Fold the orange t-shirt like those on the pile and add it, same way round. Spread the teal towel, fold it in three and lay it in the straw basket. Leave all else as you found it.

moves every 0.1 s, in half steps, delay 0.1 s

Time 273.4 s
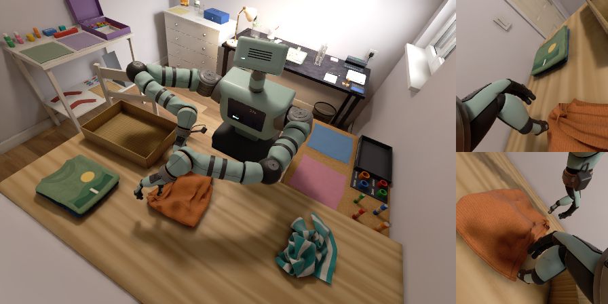C548 R471685398500600500465500406033t513516604i518563605m503562605e420625463 L452675348486598485593518531045t513490605i518432605m503432605e554642361

R504502499 L496508501516476508500m500499500
R503504500 L498510501519478508500m500499500e492506509
R503506500 L498512501519478508500m500499500
R503506500 L500512500516476508500t500501500i500499500
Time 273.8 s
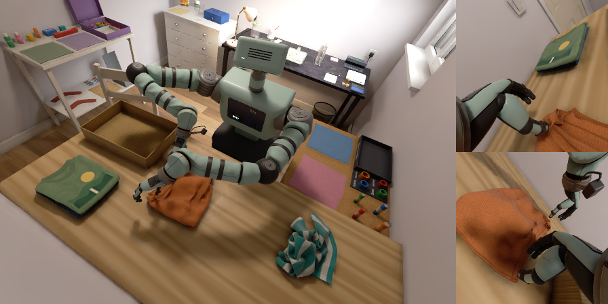C548 R471686397501600500465500406033t513516604i518563605m503562605e420625462 L450678348482598497585517550048t512491605i518430605m503430605e553644362

R503508500 L501516502518478506500m500499500
R502506499 L503516500515480506500t500501500
R502510499 L503518500508488504500
R503512500 L504522502
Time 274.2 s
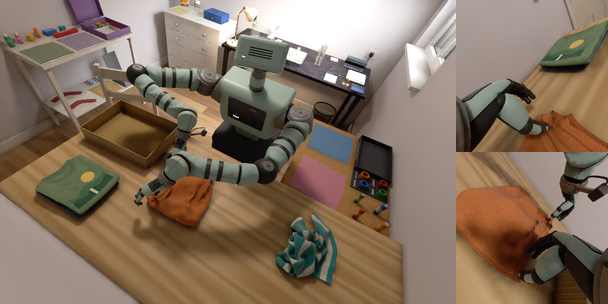C548 R471688397501600500465500406033t513516604i518563605m503562605e420627461 L450682348477597506574513566050t512492605i518429605m503429605e552647363

R504514502 L504522502
R504514502 L503520500
R503510500 L503516500
R503506500 L504512502
